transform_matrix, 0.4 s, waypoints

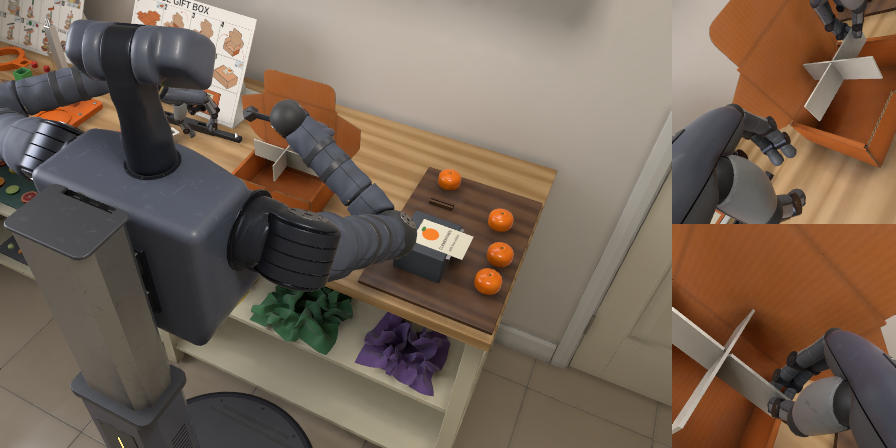R 531 4 926, 5 -5 -100, 100 6 5, 0, tips 16 40 124, 24 54 125, 7 52 126, -10 43 56, -22 42 51. L 463 258 972, 12 -8 -99, -81 57 -14, 31, tips 15 -24 124, 24 -70 125, 7 -70 125, -10 -40 66, -21 -39 60. Base. Camera -452 -531 1815, 65 31 -70, 45 -89 2
right matrix: -0.053 0.997 0.052 0.531 0.997 0.056 -0.048 0.004 -0.051 0.049 -0.998 0.926; gripper: 0.000; thumb: 0.016 0.040 0.124; index: 0.024 0.054 0.125; middle: 0.007 0.052 0.126; ring: -0.010 0.043 0.056; little: -0.022 0.042 0.051
left matrix: -0.574 -0.811 0.115 0.463 -0.819 0.569 -0.079 0.258 -0.001 -0.140 -0.990 0.972; gripper: 0.031; thumb: 0.015 -0.024 0.124; index: 0.024 -0.070 0.125; middle: 0.007 -0.070 0.125; ring: -0.010 -0.040 0.066; little: -0.021 -0.039 0.060
base: 0.000 0.000 0.000

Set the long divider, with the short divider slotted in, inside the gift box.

right matrix: -0.091 0.993 0.073 0.532 0.995 0.094 -0.030 0.002 -0.037 0.070 -0.997 0.887; thumb: 0.017 0.058 0.117; index: 0.022 0.047 0.123; middle: 0.005 0.043 0.121; ring: -0.011 0.043 0.056
left matrix: -0.574 -0.811 0.115 0.463 -0.819 0.569 -0.080 0.258 -0.001 -0.140 -0.990 0.973; gripper: 0.030; middle: 0.006 -0.070 0.125
